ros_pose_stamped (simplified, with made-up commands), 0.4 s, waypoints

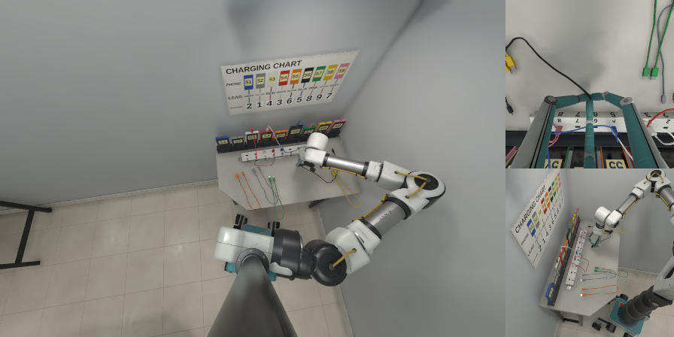R 492 -176 82, 8 3 -100, 16 99 4, 0, tips 0 -4 200, 4 5 201, -8 4 198. Base. Camera 38 2 1078, 35 8 -93, 20 -98 -1
pose: {position: {x: 0.4916, y: -0.1759, z: 0.0816}, orientation: {x: 0.080, y: 0.996, z: 0.018, w: 0.039}}
gripper: {position: 0.0002}
thumb: {thumb_x: 0.0000, thumb_y: -0.0040, thumb_z: 0.1998}
index: {index_x: 0.0043, index_y: 0.0047, index_z: 0.2006}
middle: {middle_x: -0.0080, middle_y: 0.0043, middle_z: 0.1981}
base: {forward: 0.0000, left: 0.0000, turn_left: 0.000}

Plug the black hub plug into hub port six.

pose: {position: {x: 0.5484, y: -0.1375, z: 0.0700}, orientation: {x: 0.087, y: 0.996, z: 0.010, w: 0.019}}
gripper: {position: 0.0025}
thumb: {thumb_x: 0.0000, thumb_y: 0.0076, thumb_z: 0.1946}
index: {index_x: -0.0113, index_y: -0.0066, index_z: 0.1931}
middle: {middle_x: 0.0019, middle_y: -0.0010, middle_z: 0.1941}
base: {forward: 0.0001, left: 0.0000, turn_left: 0.000}
